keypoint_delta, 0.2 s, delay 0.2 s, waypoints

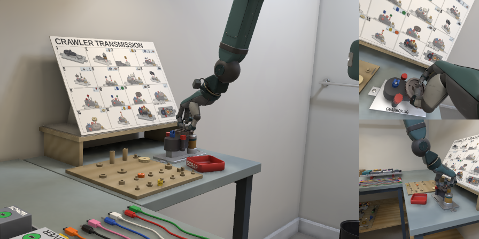R 26 253 1288, -21 97 -12, -51 0 86, 8, tips 17 31 107, 18 62 108, 6 45 62. Base. Camera 336, 1 17 99, 100 -5 0

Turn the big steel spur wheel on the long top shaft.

R501500500501500496496499504t500497500i500503500m500500500 B500500500
